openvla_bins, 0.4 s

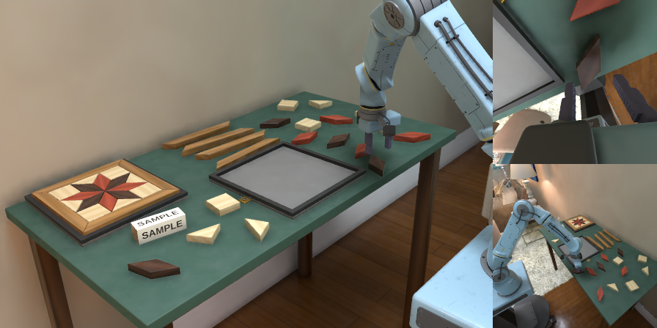R 320 -40 1406, 5 90 43, 89 -24 39, 52. Base. Camera 659, -4 -90 -44

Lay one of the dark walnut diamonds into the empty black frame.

130 145 137 129 129 130 184 128 128 128
